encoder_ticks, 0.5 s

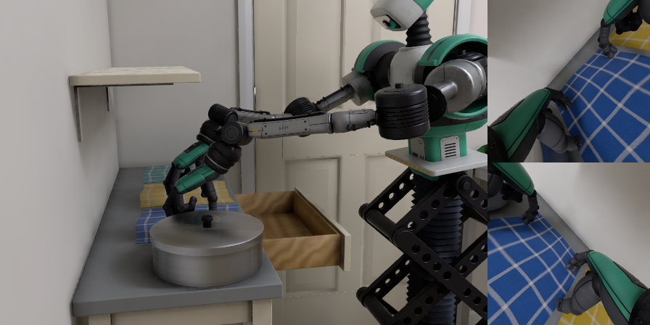R joints 67 0 -48 55 26 -66 25, 678 28 862, 0 0 -100, 97 26 0, 61, tips 15 9 124, 24 85 125, 6 85 125, -10 41 66, -21 39 60. L joints 85 41 -86 69 72 -47 18, 681 223 856, 0 1 -100, -97 26 1, 60, tips 15 -9 125, 24 -84 125, 6 -85 125, -10 -40 66, -21 -39 60. Torso joints 235. Base. Camera 738 1295 1211, -15 -97 -21, -99 16 -2
2816,2051,1496,2669,2348,1299,2333,61,15,9,124,24,85,125,6,85,125,-10,41,66,-21,39,60,3013,2512,1068,2829,2862,1517,2249,60,15,-9,125,24,-84,125,6,-85,125,-10,-40,66,-21,-39,60,235,0,0,2048

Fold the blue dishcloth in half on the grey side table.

2818,2045,1497,2654,2344,1311,2331,61,15,8,124,24,85,125,6,85,125,-10,40,66,-20,39,59,3011,2502,1067,2814,2859,1519,2245,61,15,-9,125,24,-85,125,6,-85,125,-10,-41,66,-22,-39,60,235,0,0,2048
